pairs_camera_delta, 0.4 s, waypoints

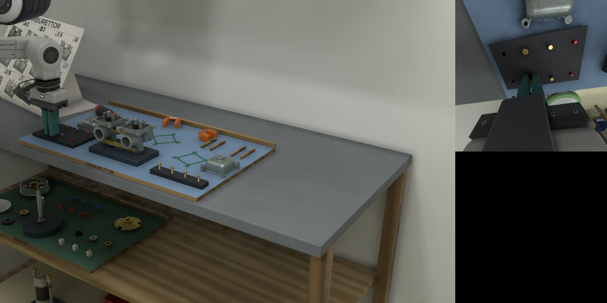R -496 -61 1807, -2 92 40, 85 23 -48, 8. Base. Camera 705, 2 -92 -39

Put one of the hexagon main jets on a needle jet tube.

position x=+20 y=-37 z=-26 rotation rx=+0.2 ry=-4.9 rz=-2.2 grip=-8 | base forward=+0 left=+0 turn_left=+0.0
